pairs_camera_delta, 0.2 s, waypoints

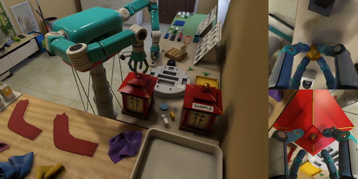R 23 -106 980, 3 75 66, 35 -62 70, 52, tips 0 -33 123, 33 0 123, 0 33 123, -33 0 123. L 182 -284 1585, 3 75 66, 76 -45 48, 25, tips 0 19 123, 19 0 123, 0 -19 123, -20 0 123. Base. Camera 872, -2 -75 -66

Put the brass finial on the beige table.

R: position x=+1 y=+17 z=+15 grip=+1 thumb thumb_x=+0 thumb_y=+0 thumb_z=+1 index index_x=+0 index_y=+0 index_z=+0 middle middle_x=+0 middle_y=+0 middle_z=+0 ring ring_x=+0 ring_y=+0 ring_z=+0 | L: position x=+0 y=-2 z=-1 rotation rx=+0.0 ry=-0.3 rz=-0.2 grip=+5 thumb thumb_x=+0 thumb_y=+3 thumb_z=+0 index index_x=+3 index_y=+0 index_z=+0 middle middle_x=+0 middle_y=-3 middle_z=+0 ring ring_x=-3 ring_y=+0 ring_z=+0 | base forward=+0 left=+0 turn_left=+0.0
